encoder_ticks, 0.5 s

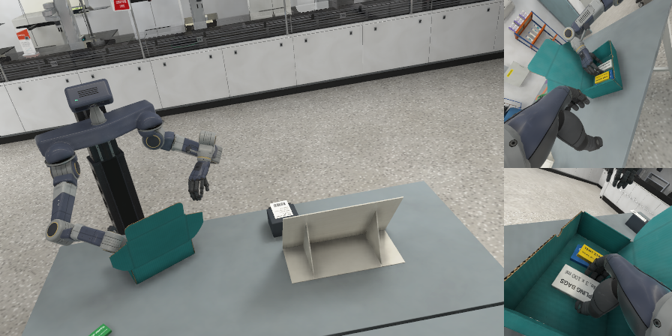R joints 22 64 -62 55 90 -88 -62, 533 -76 820, -19 0 -98, -1 100 0, 54, tips 15 11 124, 22 81 125, 4 80 125, -12 80 122, -28 77 109. L joints 64 61 -53 104 86 -91 -38, 458 235 965, 16 -2 -99, -43 90 -9, 71, tips 15 -3 124, 21 -90 125, 4 -90 125, -13 -90 122, -27 -92 108. Torso joints 504. Base. Camera 1915 -316 1932, -76 43 -50, 55 82 -14
2299,2774,1343,2668,3076,1049,1345,54,15,11,124,22,81,125,4,80,125,-12,80,122,-28,77,109,2773,2742,1441,3232,3028,1013,1620,71,15,-3,124,21,-90,125,4,-90,125,-13,-90,122,-27,-92,108,504,0,0,2048

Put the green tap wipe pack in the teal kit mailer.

2310,2827,1371,2721,3097,1001,1423,76,15,1,124,22,92,125,4,93,125,-13,93,122,-28,94,107,2773,2744,1442,3233,3030,1012,1622,71,15,-3,124,21,-90,125,4,-90,125,-13,-90,122,-27,-92,108,503,0,0,2048
